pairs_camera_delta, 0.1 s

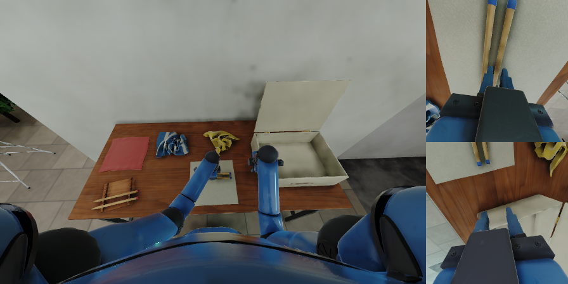R 218 128 763, 2 36 93, -4 -93 36, 40. L -5 215 885, 0 60 80, 4 80 -60, 19. Base. Camera 874, 0 -60 -80

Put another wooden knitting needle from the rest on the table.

R: position x=+0 y=+0 z=+0 | L: position x=-5 y=-7 z=-10 | base forward=+0 left=+0 turn_left=+0.0
